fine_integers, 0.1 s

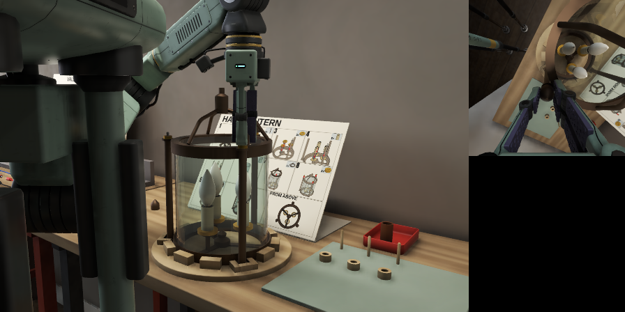R 391 -268 270, 0 0 -100, 100 -3 0, 23. Base. Camera -378 -348 367, 98 12 -18, 12 -99 0
39109,-26802,27035,22508,21901,88,2291,0,0,0

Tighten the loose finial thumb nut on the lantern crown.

39207,-26817,27035,22522,21943,47,3309,-17,5,-1
